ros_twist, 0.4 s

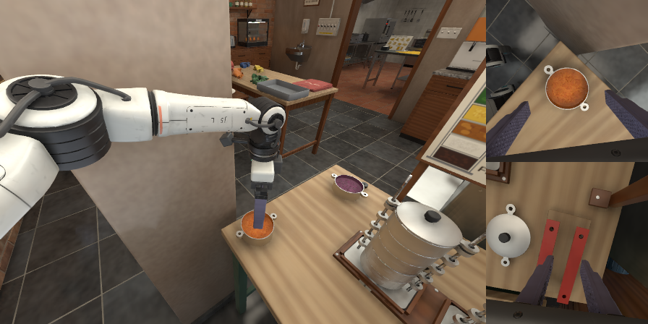R 154 -797 106, 0 0 -100, 60 -80 0, 46. L 503 -45 141, 0 0 -100, 100 -8 0, 128. Base. Head 0 37. Camera 157 0 550, 80 0 -61, 0 -100 0

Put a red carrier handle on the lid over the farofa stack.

right_twist: {linear: {x: -0.010, y: -0.043, z: -0.013}, angular: {x: 0.00, y: 0.01, z: -0.22}}
right_gripper: {position: 0.046}
left_twist: {linear: {x: -0.002, y: 0.000, z: -0.143}, angular: {x: 0.00, y: 0.00, z: 0.00}}
left_gripper: {position: 0.128}
cmd_vel: {linear: {x: 0.000, y: 0.000}, angular: {z: 0.000}}
head: {pan: 0.00, tilt: 0.00}
